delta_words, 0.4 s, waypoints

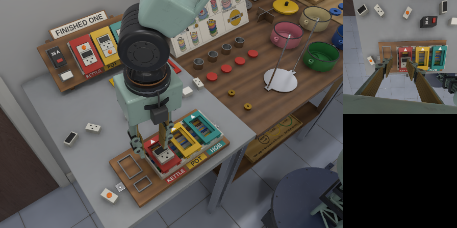R -43 632 387, -1 100 0, 89 1 46, 52. Base. Camera 747, 1 79 61, 100 -1 0

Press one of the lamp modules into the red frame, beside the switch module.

R left 63 down 15 near 55 cw 34 open 2 B500500500
